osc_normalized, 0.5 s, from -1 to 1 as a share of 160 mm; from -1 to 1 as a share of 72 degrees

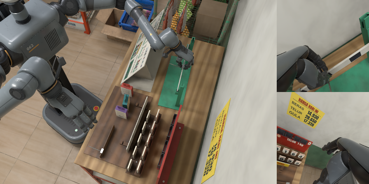R 586 -186 524, 0 0 -100, 100 0 0, 96, tips 17 -13 122, 29 106 123, 6 107 125, -18 107 121. L 681 422 184, 1 -1 -100, -92 -38 0, 10, tips 16 -32 124, 24 -58 125, 6 -59 125, -14 -42 57. Camera 971 -327 1323, -30 37 -88, 79 61 -2

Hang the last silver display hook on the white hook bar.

[0.000, 0.000, 0.000, 0.000, 0.000, 0.000, -1.00, 0.000, 0.000, 0.000, 0.000, 0.000, 0.000, 0.000, 0.000, 0.000, 0.000, 0.000, 0.000, 0.000, 0.000, 0.000, 0.000, 0.000, 0.000, 0.57, -0.002, 0.033, 0.002, 0.007, -0.041, 0.001, 0.000, -0.033, 0.001, -0.001, 0.007, 0.033]
